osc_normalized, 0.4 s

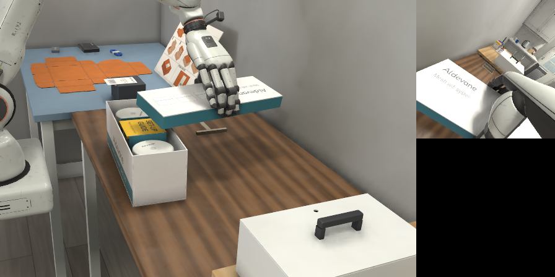R 659 47 194, 2 3 -100, 21 -98 -3, 136, tips 22 -17 173, 30 154 175, 6 151 176, -18 148 173, -40 145 147. Base. Camera 116 -1153 655, 37 84 -41, 92 -38 5

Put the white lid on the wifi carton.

[-0.299, 0.014, 0.000, 0.018, -0.015, -0.647, -0.97, 0.000, 0.000, 0.000, 0.000, 0.000, 0.000, 0.000, 0.000, 0.000, 0.000, 0.000, 0.000, 0.000, 0.000, 0.000, 0.000, 0.000, 0.000]
